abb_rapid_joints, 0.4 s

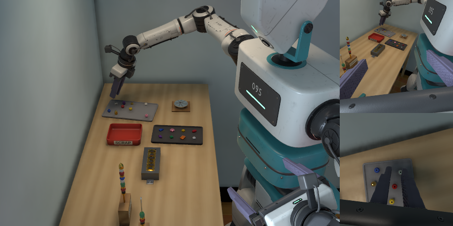R joints 58 93 -76 85 -102 55 43, 402 -684 893, 27 -26 -93, -70 -71 0, 22. L joints 6 53 35 116 -40 104 -27, 279 258 1180, -6 -95 -32, -96 -4 29, 128. Torso joints 397. Base. Camera 677 799 1780, -28 -79 -55, -94 34 -1
T_ROB_R: MoveAbsJ [57.8,93.3,-76.1,84.6,-101.8,54.8,42.7], vmax, fine, tool0;
T_ROB_R: g_MoveTo 21.8;
T_ROB_L: MoveAbsJ [5.5,53.3,34.6,115.5,-39.8,103.6,-26.5], vmax, fine, tool0;
T_ROB_L: g_MoveTo 128.0;
Set_torso [397.1];
Set_base [0.0,0.0,0.0];

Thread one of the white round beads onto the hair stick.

T_ROB_R: MoveAbsJ [56.0,91.8,-77.7,80.2,-100.7,50.6,40.3], vmax, fine, tool0;
